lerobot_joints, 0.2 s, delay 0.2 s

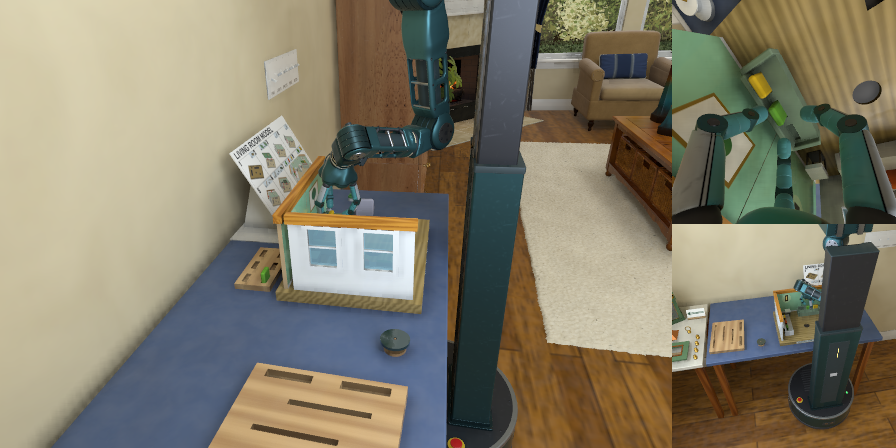R joints -51 -18 121 -54 -111 -83, 276 61 121, 19 -12 -98, -48 85 -20, 45, tips 0 -31 152, 27 15 153, -27 15 152. Torso joints 788. Base. Camera -2 1139 631, 22 -87 -44, -97 -22 -5
{"j1.pos": -51.3, "j2.pos": -18.1, "j3.pos": 121.2, "j4.pos": -53.5, "j5.pos": -110.6, "j6.pos": -83.2, "grip.pos": 30, "thumb_x.pos": 0.0, "thumb_y.pos": -30.8, "thumb_z.pos": 152.5, "index_x.pos": 26.6, "index_y.pos": 15.3, "index_z.pos": 152.6, "middle_x.pos": -26.8, "middle_y.pos": 15.5, "middle_z.pos": 152.5, "t1.pos": 787.9, "forward.pos": 0.0, "left.pos": 0.0, "turn_left.pos": 0.0}

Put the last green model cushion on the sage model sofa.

{"j1.pos": -57.6, "j2.pos": -22.3, "j3.pos": 133.7, "j4.pos": -59.4, "j5.pos": -111.8, "j6.pos": -84.3, "grip.pos": 30, "thumb_x.pos": 0.0, "thumb_y.pos": -31.3, "thumb_z.pos": 152.2, "index_x.pos": 26.9, "index_y.pos": 15.0, "index_z.pos": 152.5, "middle_x.pos": -26.3, "middle_y.pos": 15.9, "middle_z.pos": 152.5, "t1.pos": 787.9, "forward.pos": -0.1, "left.pos": 0.0, "turn_left.pos": 0.0}
